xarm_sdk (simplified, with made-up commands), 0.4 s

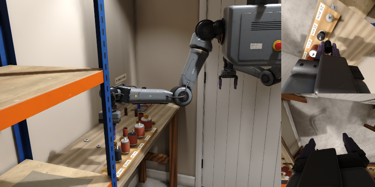R 535 8 181, 0 0 -100, 0 -100 0, 94. L -212 701 141, -13 0 -99, -2 100 0, 25. Base. Camera -1302 432 668, 96 10 -27, 10 -99 -4
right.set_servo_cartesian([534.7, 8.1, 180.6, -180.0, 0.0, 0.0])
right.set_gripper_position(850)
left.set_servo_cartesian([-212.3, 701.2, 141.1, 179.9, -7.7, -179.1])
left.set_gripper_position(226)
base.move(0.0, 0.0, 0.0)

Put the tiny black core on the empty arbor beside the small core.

right.set_servo_cartesian([534.6, 8.2, 180.5, -180.0, 0.0, 0.0])
left.set_servo_cartesian([-295.7, 692.3, 150.6, 179.9, -7.9, -170.2])
left.set_gripper_position(137)
base.move(-0.1, 0.0, 0.0)
